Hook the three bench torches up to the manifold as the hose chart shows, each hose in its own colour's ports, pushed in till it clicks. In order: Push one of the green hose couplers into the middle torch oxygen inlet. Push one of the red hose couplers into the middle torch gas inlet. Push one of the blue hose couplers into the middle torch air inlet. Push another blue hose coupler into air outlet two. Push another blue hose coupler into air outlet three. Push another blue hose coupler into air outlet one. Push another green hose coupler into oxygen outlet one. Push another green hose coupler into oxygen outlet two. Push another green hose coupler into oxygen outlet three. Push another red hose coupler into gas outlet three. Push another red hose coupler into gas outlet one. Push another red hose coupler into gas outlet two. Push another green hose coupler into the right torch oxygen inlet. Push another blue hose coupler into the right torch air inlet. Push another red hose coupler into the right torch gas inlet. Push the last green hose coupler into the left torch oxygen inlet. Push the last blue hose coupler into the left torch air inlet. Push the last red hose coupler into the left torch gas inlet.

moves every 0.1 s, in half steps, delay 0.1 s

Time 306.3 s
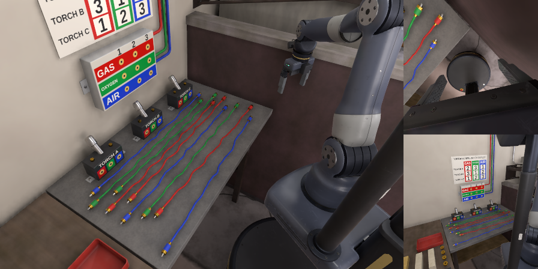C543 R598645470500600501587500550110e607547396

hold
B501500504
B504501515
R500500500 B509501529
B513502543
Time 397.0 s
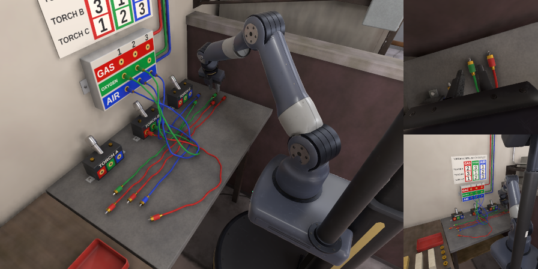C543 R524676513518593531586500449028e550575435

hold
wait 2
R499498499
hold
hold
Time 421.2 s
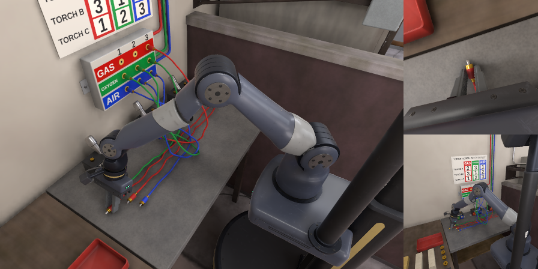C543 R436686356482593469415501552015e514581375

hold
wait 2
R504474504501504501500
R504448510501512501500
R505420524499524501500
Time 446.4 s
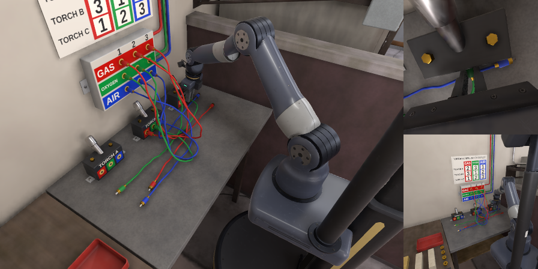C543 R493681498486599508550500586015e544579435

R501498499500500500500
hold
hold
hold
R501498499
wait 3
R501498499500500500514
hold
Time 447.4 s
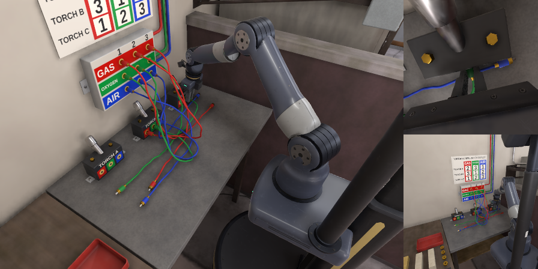C543 R493681498486599508551500586020e544579435

hold
hold
R503494500
R507474496
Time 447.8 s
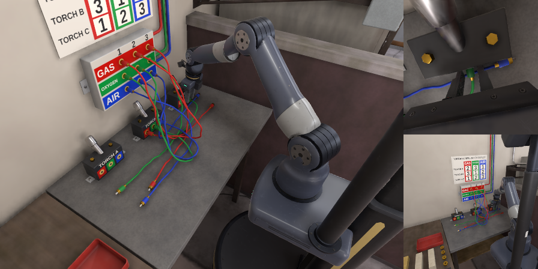C543 R493681498486599508551500586029e544579435

R513452495500502500500
R520440494500516500500
R524436495500532500500
R528442494500546500500
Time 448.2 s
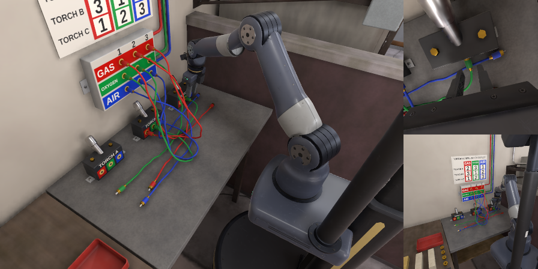C543 R496670497486599510558500582029e547574432

R531450494499554499500
R531452496499556499500
R531454496499556499500
R532454495500558500500
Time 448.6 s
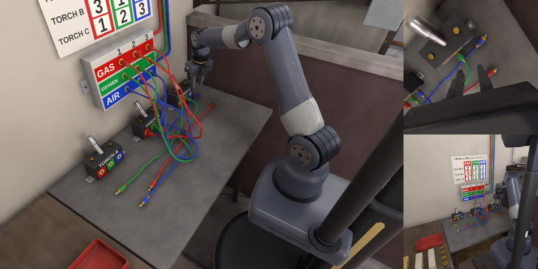C543 R503658496492599514588500547029e553565425

R532454495500556500500
R531454496499558499500
R528460496499558499500
R520472502500556500500
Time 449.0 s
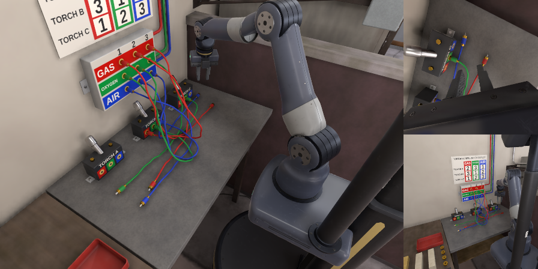C543 R509650495498599515599500510029e555562422

R510492510500556500504
R495522517499556499500
R479550525499556499507
R465574533500556500500
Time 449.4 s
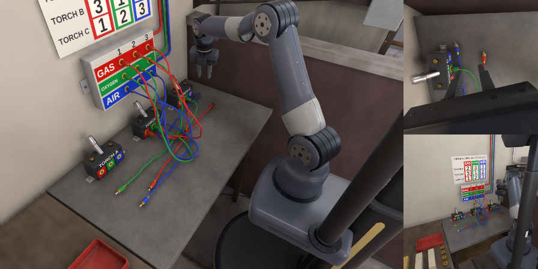C543 R509653499506599513593500463036e552567427

R461588538501556501500
R473586537500550500500
R487574537500542500500
R501554531501530501500
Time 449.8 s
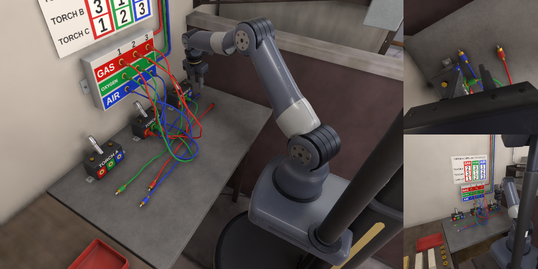C543 R503669506510599510574499433036e544579435

R509534520501518501503
R506520514501508501504
hold
hold
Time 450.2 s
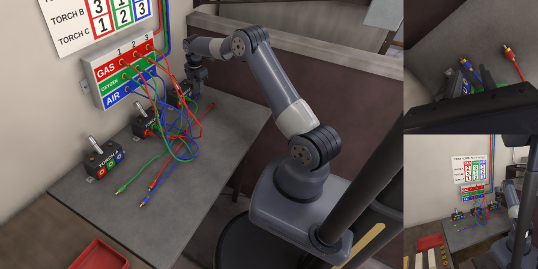C543 R504675509510599509566500425037e543586440

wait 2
R498530517
R496554524501502499500
R494568524
R495580520
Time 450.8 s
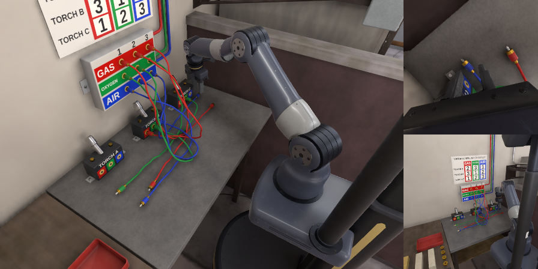C543 R504677511509599511566502425033e543588441

R497506506499500499500
hold
R496506507497500494496
hold
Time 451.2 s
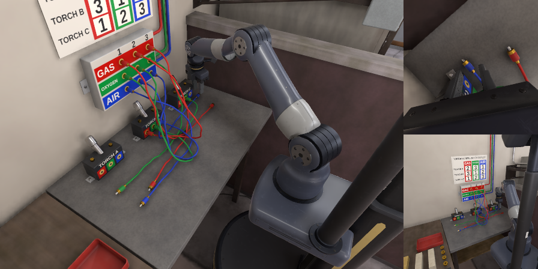C543 R504677511507599511566503425035e543586441

hold
R502506516496492499500
R506506525492482500496
R509516534490476502500
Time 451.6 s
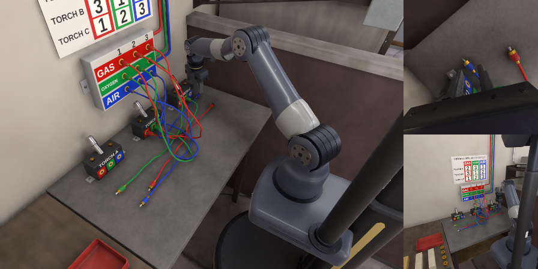C543 R504677511508599509568502427030e543587441

R509524522490476502500
R503528511493482502500
R499536504496488502500
R499536499499492501500
